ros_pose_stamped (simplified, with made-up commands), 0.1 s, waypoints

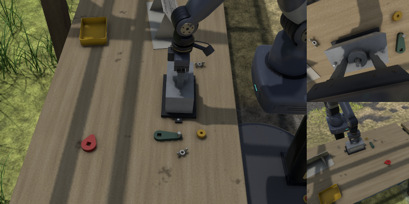R 439 90 105, 1 0 -100, 0 100 0, 68. Base. Camera 471 964 958, 5 -66 -75, -100 -6 -1
pose: {position: {x: 0.4393, y: 0.0904, z: 0.1054}, orientation: {x: 0.002, y: 1.000, z: -0.001, w: 0.005}}
gripper: {position: 0.0678}
base: {forward: 0.0000, left: 0.0000, turn_left: 0.000}

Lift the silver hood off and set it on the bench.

pose: {position: {x: 0.4389, y: 0.0902, z: 0.1065}, orientation: {x: 0.002, y: 1.000, z: 0.000, w: 0.005}}
gripper: {position: 0.0278}
base: {forward: 0.0005, left: 0.0000, turn_left: 0.001}
